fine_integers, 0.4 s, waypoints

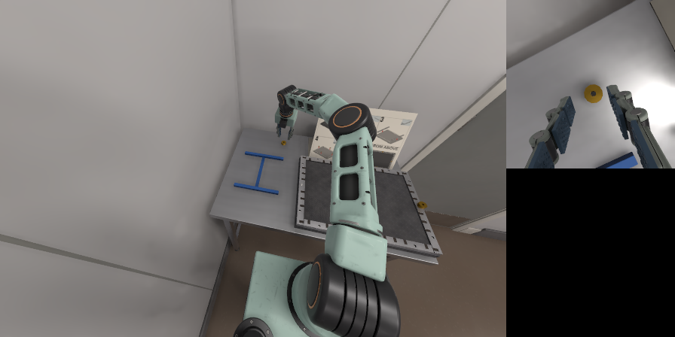R 749 131 81, 27 -7 -96, -22 -98 1, 46. Base. Head 12 52. Camera -7 151 715, 60 13 -79, 21 -98 0
74915,13136,8138,30561,-3364,4294,4612,0,0,0,2104,9083

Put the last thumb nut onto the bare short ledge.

75599,12756,3028,30523,-3628,4303,4612,7,9,1,2097,9077
